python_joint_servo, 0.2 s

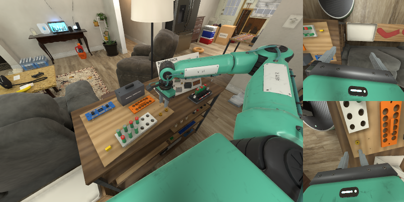R joints 110 63 -114 123 -86 80 -40, 471 -298 153, 0 0 -100, 99 15 0, 33. L joints 151 69 -123 123 120 -100 50, 405 349 367, 0 0 -100, 0 100 0, 110. Torso joints 625. Base. Head -28 45. Camera 126 -38 598, 63 -33 -71, -46 -89 0
right.servo_j([1.923, 1.096, -1.993, 2.153, -1.495, 1.395, -0.701])
right.gripper.move(0.033)
left.servo_j([2.633, 1.203, -2.148, 2.140, 2.093, -1.754, 0.879])
left.gripper.move(0.110)
torso.move(0.625)
base.move(0.000, 0.000, 0.000)
head.move(-0.481, 0.785)

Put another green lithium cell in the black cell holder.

right.servo_j([1.893, 0.976, -1.979, 2.186, -1.499, 1.351, -0.552])
left.servo_j([2.631, 1.205, -2.150, 2.144, 2.089, -1.750, 0.880])
torso.move(0.627)
head.move(-0.479, 0.785)
